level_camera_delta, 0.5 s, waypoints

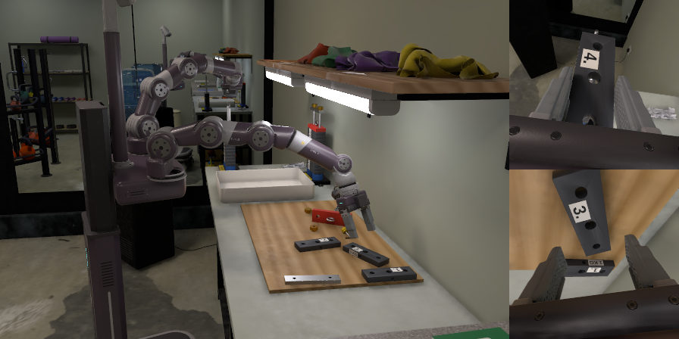R 347 564 1335, 30 91 -29, 82 -9 57, 70. L -121 211 2289, -13 52 85, 99 2 14, 50. Base. Camera 662, 0 26 97, 100 0 0

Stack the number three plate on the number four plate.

R501534496498500500500 L487494599502499500490 B500500500
